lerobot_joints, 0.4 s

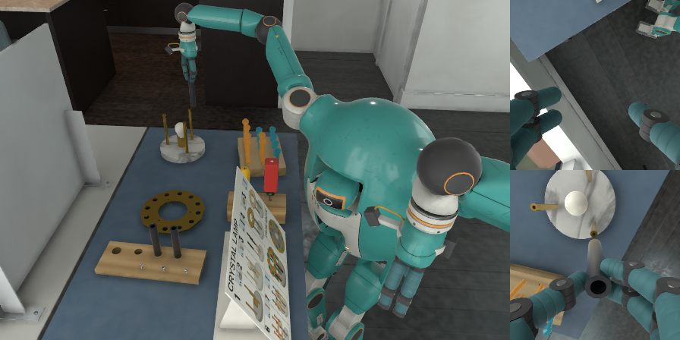R joints 81 137 -84 70 117 -93 57, 130 -748 297, -1 0 -100, -25 -97 0, 10, tips 0 -14 144, 12 13 146, -12 13 146. L joints 127 92 -76 97 -63 115 -125, 399 357 413, 1 0 -100, -96 -29 -1, 60, tips 0 39 145, 12 -38 146, -12 -38 146. Torso joints 456. Base. Camera 829 515 933, -50 -62 -60, -79 62 2
{"right_j1.pos": 81.5, "right_j2.pos": 137.2, "right_j3.pos": -84.2, "right_j4.pos": 69.6, "right_j5.pos": 116.7, "right_j6.pos": -93.3, "right_j7.pos": 57.2, "right_grip.pos": 8, "right_thumb_x.pos": 0.0, "right_thumb_y.pos": -13.9, "right_thumb_z.pos": 144.3, "right_index_x.pos": 11.5, "right_index_y.pos": 13.0, "right_index_z.pos": 145.6, "right_middle_x.pos": -11.5, "right_middle_y.pos": 12.8, "right_middle_z.pos": 145.8, "left_j1.pos": 126.9, "left_j2.pos": 91.8, "left_j3.pos": -75.9, "left_j4.pos": 96.8, "left_j5.pos": -62.7, "left_j6.pos": 114.8, "left_j7.pos": -124.7, "left_grip.pos": 48, "left_thumb_x.pos": 0.0, "left_thumb_y.pos": 39.3, "left_thumb_z.pos": 145.3, "left_index_x.pos": 11.5, "left_index_y.pos": -37.9, "left_index_z.pos": 146.4, "left_middle_x.pos": -11.5, "left_middle_y.pos": -37.9, "left_middle_z.pos": 146.4, "t1.pos": 455.8, "forward.pos": 0.0, "left.pos": 0.0, "turn_left.pos": 0.0}

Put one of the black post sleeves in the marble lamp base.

{"right_j1.pos": 80.5, "right_j2.pos": 135.9, "right_j3.pos": -82.9, "right_j4.pos": 70.0, "right_j5.pos": 115.7, "right_j6.pos": -92.9, "right_j7.pos": 59.0, "right_grip.pos": 0, "right_thumb_x.pos": 0.0, "right_thumb_y.pos": 1.2, "right_thumb_z.pos": 137.3, "right_index_x.pos": 11.5, "right_index_y.pos": 0.1, "right_index_z.pos": 139.8, "right_middle_x.pos": -11.5, "right_middle_y.pos": -0.1, "right_middle_z.pos": 140.7, "left_j1.pos": 126.9, "left_j2.pos": 91.8, "left_j3.pos": -75.9, "left_j4.pos": 96.7, "left_j5.pos": -62.7, "left_j6.pos": 114.8, "left_j7.pos": -124.7, "left_grip.pos": 48, "left_thumb_x.pos": 0.0, "left_thumb_y.pos": 39.4, "left_thumb_z.pos": 145.4, "left_index_x.pos": 11.5, "left_index_y.pos": -38.3, "left_index_z.pos": 146.2, "left_middle_x.pos": -11.5, "left_middle_y.pos": -38.3, "left_middle_z.pos": 146.2, "t1.pos": 455.8, "forward.pos": -0.1, "left.pos": 0.0, "turn_left.pos": 0.0}
